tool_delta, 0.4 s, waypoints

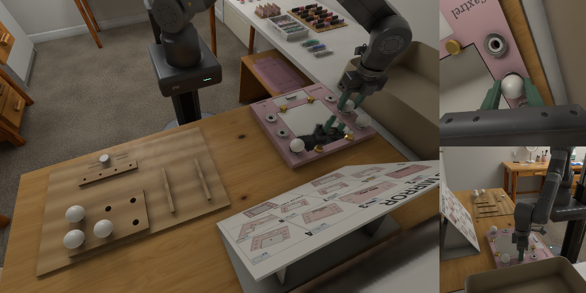R 416 494 522, 0 100 0, 100 0 6, 39. Base. Camera 553, -2 81 59, 100 3 0

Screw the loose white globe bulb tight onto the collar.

R500500500500500506493 B500500500
